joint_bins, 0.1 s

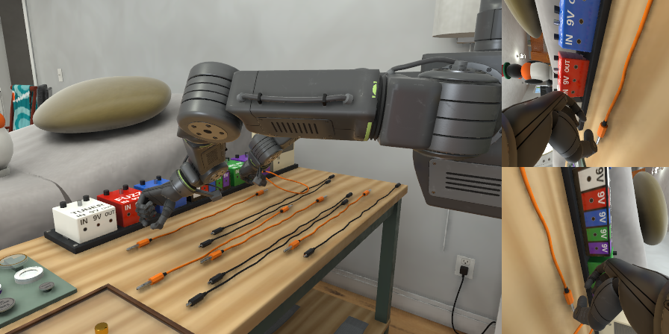R joints 93 15 -124 75 48 -74 63, 645 -172 799, 2 -64 -77, 100 4 0, 7, tips 15 25 90, 15 54 92, 6 37 62, -8 34 55, -18 33 50. L joints 95 23 -126 78 46 -70 62, 647 241 798, 1 64 -77, -100 2 0, 7, tips 14 -25 91, 15 -54 92, 6 -37 62, -8 -34 55, -18 -33 50. Torso joints 627. Base. Camera -9 715 1135, 59 -77 -25, -80 -61 -1

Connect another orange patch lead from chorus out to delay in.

125 127 128 125 126 130 129 24 128 128 128 128 128 128 128 128 128 128 128 128 128 128 128 124 127 128 125 126 129 129 24 128 128 128 128 128 128 128 128 128 128 128 128 128 128 128 128 128 128 128
